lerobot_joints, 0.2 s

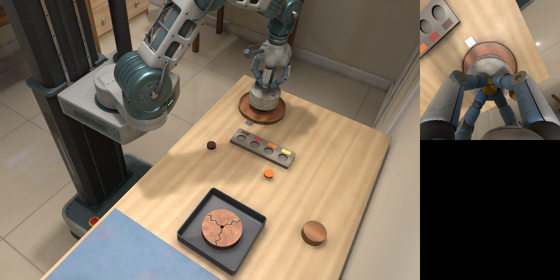R joints 21 -84 31 89 -1 59 -35, 410 328 113, 0 1 -100, -15 99 1, 18, tips 0 -20 156, 19 0 157, 0 17 158, -18 0 157. Torso joints 572. Base. Camera 671 -549 791, -32 60 -74, 86 51 5
{"j1.pos": 21.4, "j2.pos": -84.4, "j3.pos": 31.4, "j4.pos": 88.9, "j5.pos": -0.7, "j6.pos": 59.5, "j7.pos": -35.1, "grip.pos": 11, "thumb_x.pos": 0.0, "thumb_y.pos": -19.5, "thumb_z.pos": 156.3, "index_x.pos": 19.4, "index_y.pos": 0.0, "index_z.pos": 157.2, "middle_x.pos": 0.0, "middle_y.pos": 17.4, "middle_z.pos": 157.6, "ring_x.pos": -17.6, "ring_y.pos": 0.0, "ring_z.pos": 156.8, "t1.pos": 572.0, "forward.pos": 0.0, "left.pos": 0.0, "turn_left.pos": 0.0}

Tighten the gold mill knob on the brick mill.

{"j1.pos": 20.3, "j2.pos": -83.4, "j3.pos": 30.6, "j4.pos": 90.0, "j5.pos": -0.4, "j6.pos": 59.5, "j7.pos": -6.2, "grip.pos": 2, "thumb_x.pos": 0.0, "thumb_y.pos": 13.4, "thumb_z.pos": 133.2, "index_x.pos": -28.7, "index_y.pos": 0.0, "index_z.pos": 115.6, "middle_x.pos": 0.0, "middle_y.pos": -29.5, "middle_z.pos": 115.6, "ring_x.pos": 28.7, "ring_y.pos": 0.0, "ring_z.pos": 115.1, "t1.pos": 572.1, "forward.pos": 0.0, "left.pos": 0.0, "turn_left.pos": 0.0}
